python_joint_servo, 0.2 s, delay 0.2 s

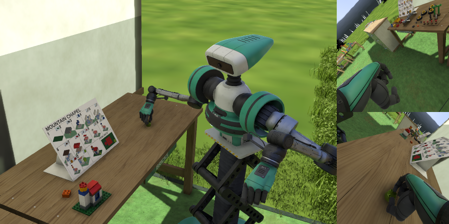R joints -27 37 64 71 81 -94 -97, 147 -641 795, 1 0 -100, 80 61 0, 7, tips 18 31 106, 18 63 108, 6 44 72, -10 40 64, -21 39 58. L joints -45 64 76 123 72 -84 24, 356 499 1092, 0 0 -100, -95 -31 0, 12, tips 17 -27 107, 17 -66 108, 6 -43 74, -10 -40 66, -22 -39 60. Torso joints 283. Base. Camera 1013 1072 1798, -46 -78 -43, -87 50 3
right.servo_j([-0.474, 0.649, 1.117, 1.238, 1.421, -1.649, -1.692])
right.gripper.move(0.007)
right.move_thumb(0.018, 0.031, 0.106)
right.move_index(0.018, 0.063, 0.108)
right.move_middle(0.006, 0.044, 0.072)
right.move_ring(-0.010, 0.040, 0.064)
right.move_little(-0.021, 0.039, 0.058)
left.servo_j([-0.785, 1.118, 1.331, 2.149, 1.262, -1.474, 0.412])
left.gripper.move(0.012)
left.move_thumb(0.017, -0.027, 0.107)
left.move_index(0.017, -0.066, 0.108)
left.move_middle(0.006, -0.043, 0.074)
left.move_ring(-0.010, -0.040, 0.066)
left.move_little(-0.022, -0.039, 0.060)
torso.move(0.283)
base.move(0.000, 0.000, 0.000)

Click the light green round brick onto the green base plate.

right.servo_j([-0.473, 0.649, 1.117, 1.237, 1.421, -1.649, -1.693])
right.gripper.move(0.004)
right.move_thumb(0.017, 0.032, 0.105)
right.move_index(0.018, 0.059, 0.107)
right.move_middle(0.007, 0.044, 0.067)
right.move_ring(-0.010, 0.040, 0.059)
right.move_little(-0.020, 0.040, 0.055)
left.move_index(0.018, -0.066, 0.107)
left.move_ring(-0.010, -0.040, 0.065)
left.move_little(-0.021, -0.039, 0.060)
